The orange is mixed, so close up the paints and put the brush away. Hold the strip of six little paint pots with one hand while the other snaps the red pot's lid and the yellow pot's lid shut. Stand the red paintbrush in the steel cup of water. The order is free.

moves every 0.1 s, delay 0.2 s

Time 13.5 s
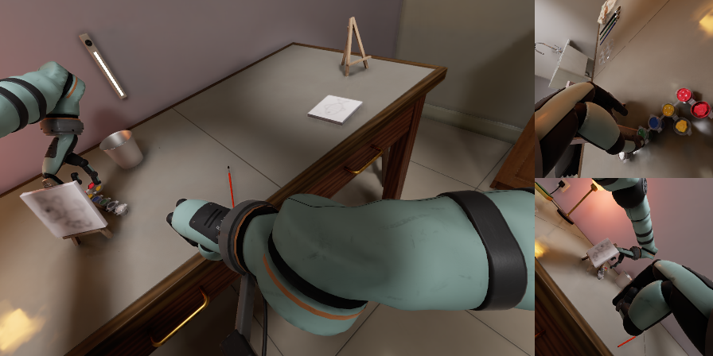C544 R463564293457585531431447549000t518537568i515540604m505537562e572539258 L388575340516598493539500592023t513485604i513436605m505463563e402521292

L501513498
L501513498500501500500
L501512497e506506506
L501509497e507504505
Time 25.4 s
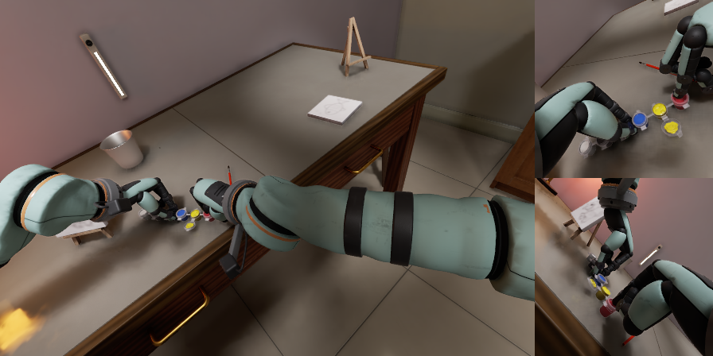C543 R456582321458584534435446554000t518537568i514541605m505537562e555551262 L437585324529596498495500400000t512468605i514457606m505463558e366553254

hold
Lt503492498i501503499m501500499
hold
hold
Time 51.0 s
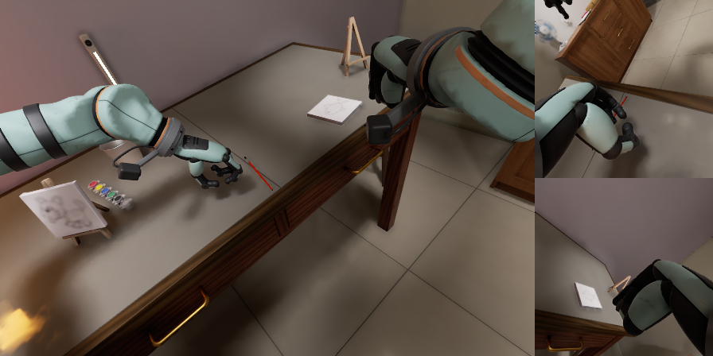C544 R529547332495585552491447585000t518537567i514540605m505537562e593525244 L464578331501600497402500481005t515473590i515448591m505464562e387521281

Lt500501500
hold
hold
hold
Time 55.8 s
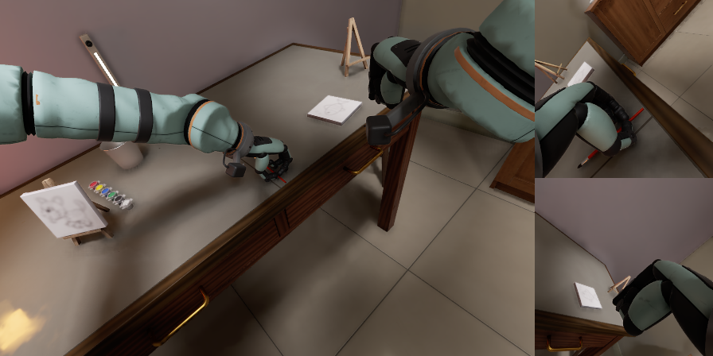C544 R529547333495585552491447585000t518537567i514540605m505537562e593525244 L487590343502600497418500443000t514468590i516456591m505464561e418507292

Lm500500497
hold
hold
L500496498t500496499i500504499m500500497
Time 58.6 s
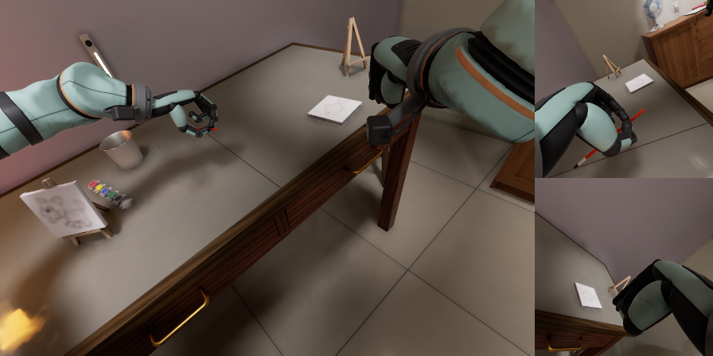C544 R529547333495585552491447585000t518537567i514540605m505537562e593525244 L457558354549587492443525422000t515468591i516456592m505464555e382524278

L466476508497491486500
L467476509497492486500
L467477509496492485500
L467477508496491485500
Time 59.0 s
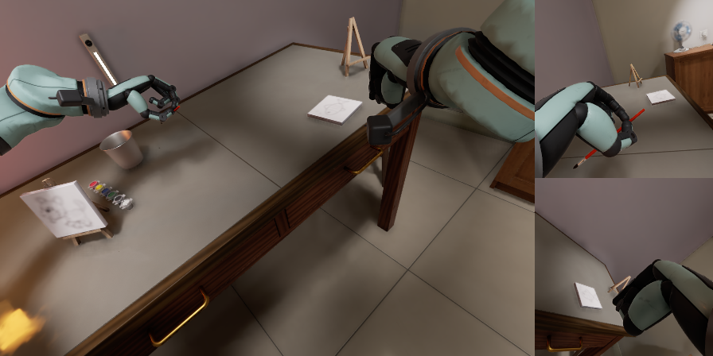C544 R530547333495585553491447585000t518537567i514540605m505537562e593525244 L442548359568573495460531414000t515468591i516456592m505464555e377531273

L466480508496491485500
L466485509497491485500
L465490509497491485500
L464496509496492485500
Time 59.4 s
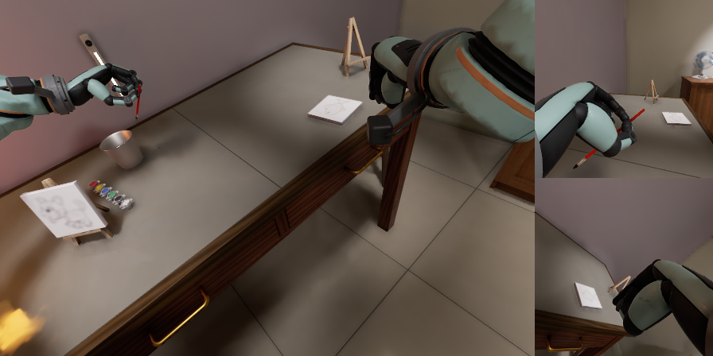C544 R530547333495585553491447585000t518537567i514540605m505537562e593525244 L428540364584555501480533408000t515468591i516456592m505464555e374536271

L464500509496492485500
L463504510497491485500
L464507510497491485500
L466508509497492486500
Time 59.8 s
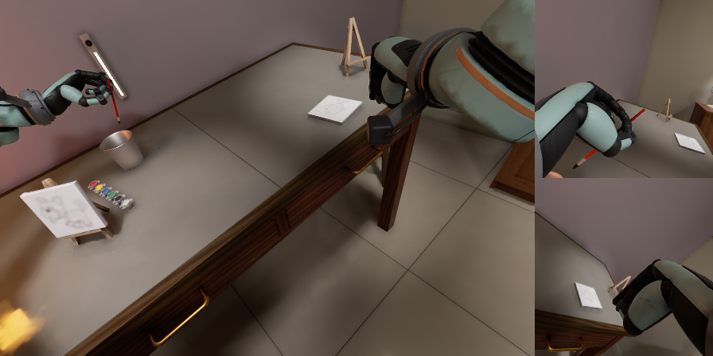C544 R530547333495585552491447585000t518537567i514540605m505537562e593525244 L411540370593535510499529404000t515468591i516456592m505464555e373542271

L475505506497494490500
L485502503498496494500
L493500500
L498499498500499499500
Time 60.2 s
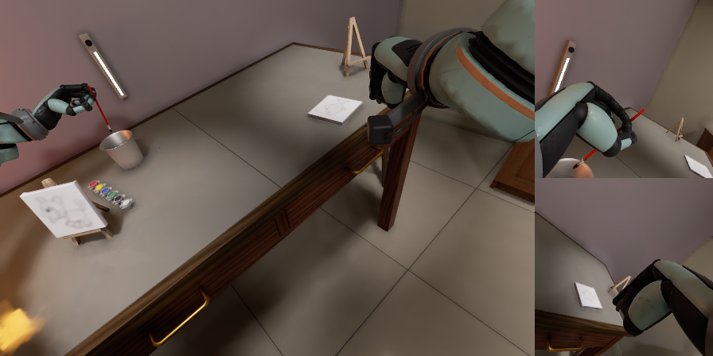C544 R530547332495585552491447585000t518537567i514540605m505537562e593525244 L400543374597520517512524404000t515468591i516456592m505464555e374546272

L501498497
hold
L501498497
L501504497
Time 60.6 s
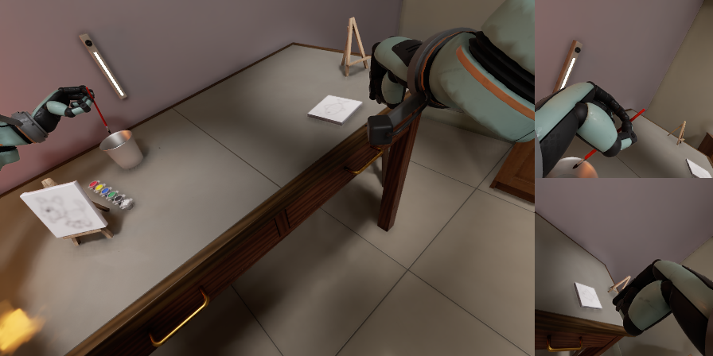C544 R530547333495585552491447585000t518537567i514540605m505537562e593525244 L399543374597519518513524404000t515468591i516456592m505464555e374546272

L501511497i501504497m500499499
L501520497
L501528496
L500530496
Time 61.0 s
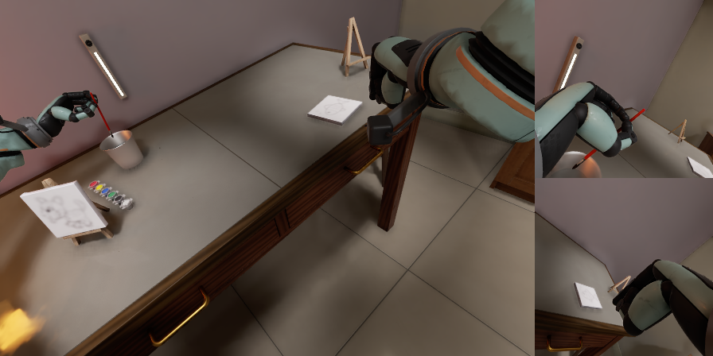C544 R530547333495585552491447585000t518537567i514540605m505537562e593525244 L399549374597519518513524404000t515468591i516456592m505463554e374550272

L500528497
L501521497500500501500
L501514497
L501509498
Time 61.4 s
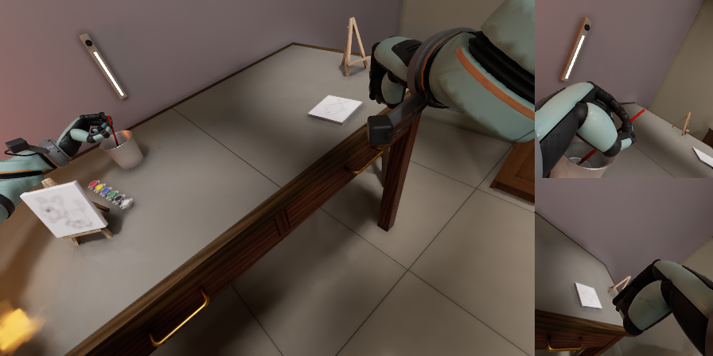C544 R530547332495585552491447585000t518537567i514540605m505537562e593525244 L399561373596519518513524404000t515468591i516456592m505463554e374557272

L501507498
L500503498
hold
L501498498
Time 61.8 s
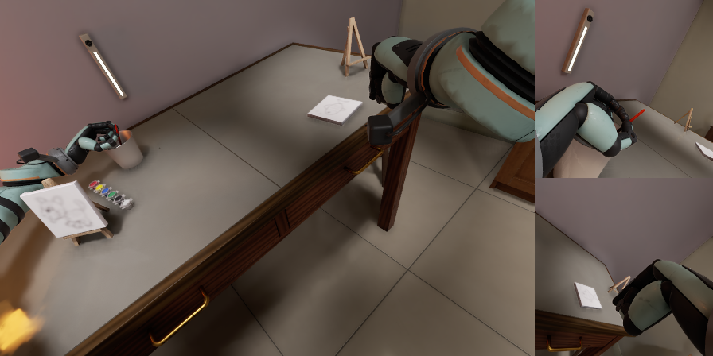C544 R530547333495585552491447585000t518537567i514540605m505537562e593525244 L399566373596519518513524404000t515468591i516456592m505463554e375559272

hold
hold
hold
L501497498
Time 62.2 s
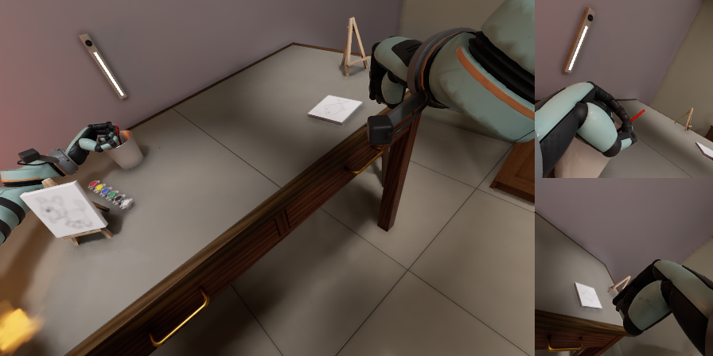C544 R530547333495585552491447585000t518537567i514540605m505537562e593525244 L399566374596520518513524404000t515468591i516456592m505463554e375559272

hold
hold
hold
Lt500498499i500503498
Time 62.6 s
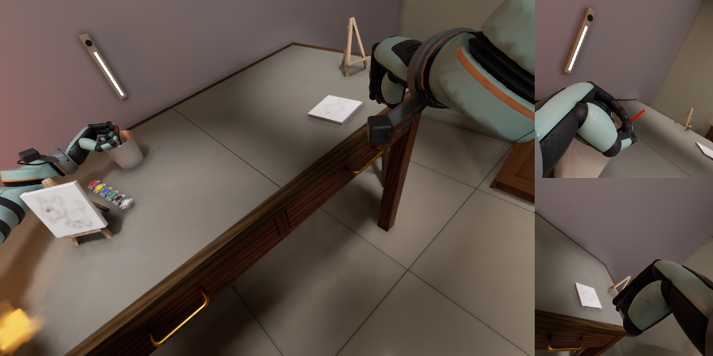C544 R530547333495585552491447585000t518537567i514540605m505537562e593525244 L399566374596520518513524404000t515468591i516456592m505463554e375559272

Lt500499500i500501500
Lt500501500i500499500
Lt500502500i500498500
Lt500503500i500497500
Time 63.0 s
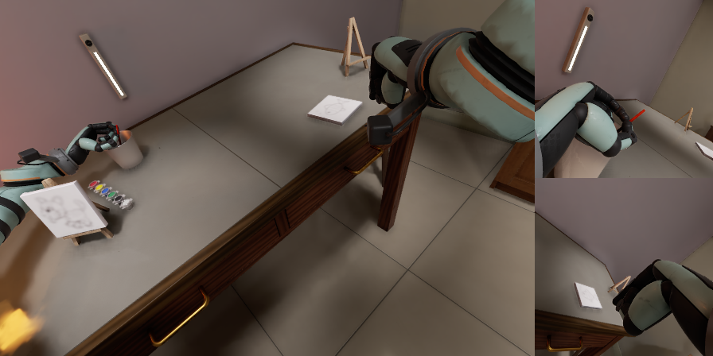C544 R530547333495585552491447585000t518537567i514540605m505537562e593525244 L399566374596520518513524404000t515468591i516456592m505463554e375559272

Lt500506500i499492500m500501503
Lt499511500i498487500m500500505
Lt499514501i498484500m500501506
Lt499513500i498486500m500500505
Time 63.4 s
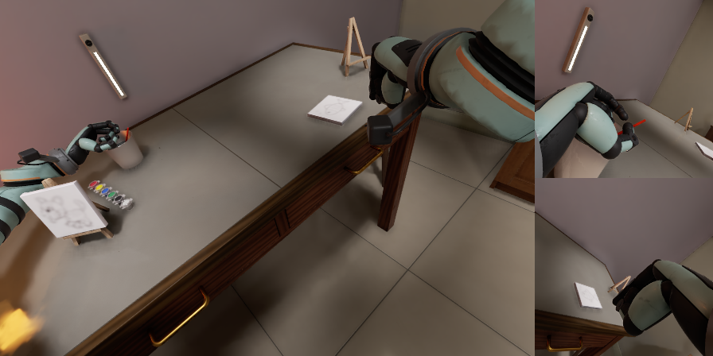C544 R530547333495585552491447585000t518537567i514540605m505537562e593525244 L399566374596520518513524404006t514475591i515448592m505463556e375559272

Lt499508500
Lt500503499m500500502
hold
hold
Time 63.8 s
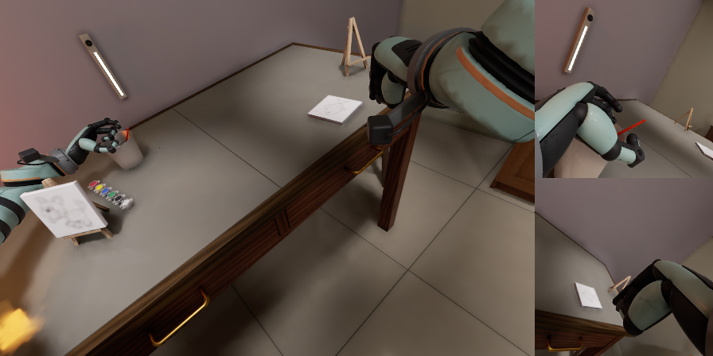C544 R530547333495585552491447585000t518537567i514540605m505537562e593525244 L399566374596520518513524404025t513487591i513435592m505464561e375559272

hold
hold
hold
L500496497
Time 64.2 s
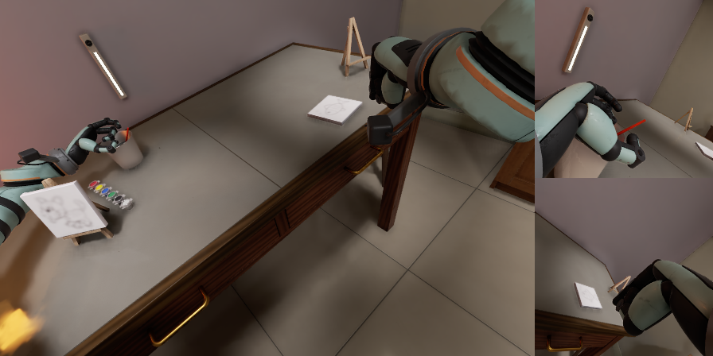C544 R530547333495585552491447585000t518537567i514540605m505537562e593525244 L399566374596520518513524404025t514486590i513434592m505464562e375559272

L497491494
L493487491
L490483489
L487478488
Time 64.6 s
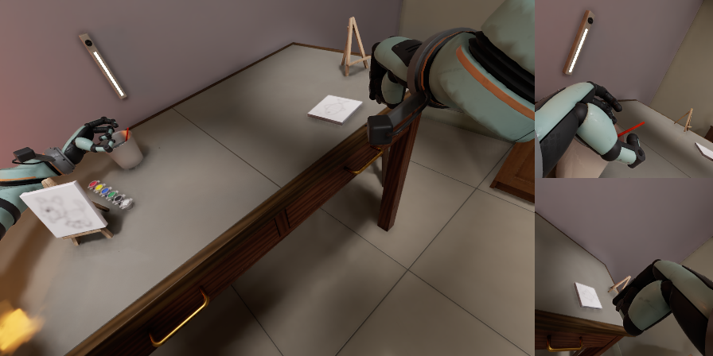C544 R530547332495585552491447585000t518537567i514540605m505537562e593525244 L397563372596520518513524404025t514486590i513434592m505464562e374557270

L484471485
L483466483
L483463483
L484465484
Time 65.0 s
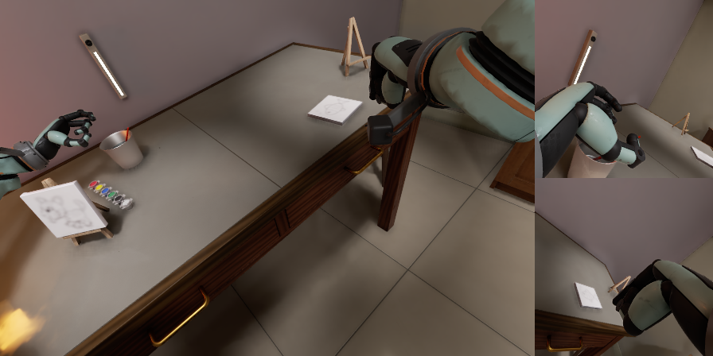C544 R530547333495585552491447585000t518537567i514540605m505537562e593525244 L390552367596520518513524404025t514486590i513434592m505464562e370549266

L488475488
L494484492
L498492495
L500496497
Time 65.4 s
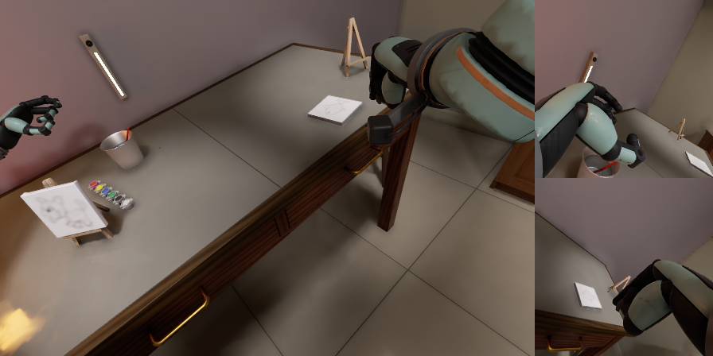C544 R530547333495585552491447585000t518537567i514540605m505537562e593525244 L385541362596520518513524404025t514486590i513434592m505464562e369544263

hold
hold
hold
hold
